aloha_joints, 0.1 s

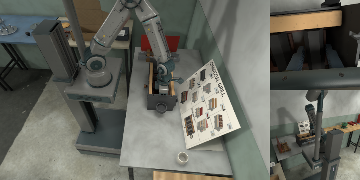R joints -25 31 -41 126 33 32 -42, 455 -84 86, 2 -7 -100, 4 -100 7, 43. Torso joints 538. Base. Camera 373 -680 857, -8 63 -77, 99 12 0
[-0.432, 0.549, -0.721, 2.199, 0.571, 0.553, -0.741, 0.39, 0.538, 0.000, 0.000, 0.000]

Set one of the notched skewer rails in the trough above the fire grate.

[-0.457, 0.526, -0.751, 2.196, 0.542, 0.579, -0.718, 0.39, 0.539, 0.000, 0.000, 0.000]
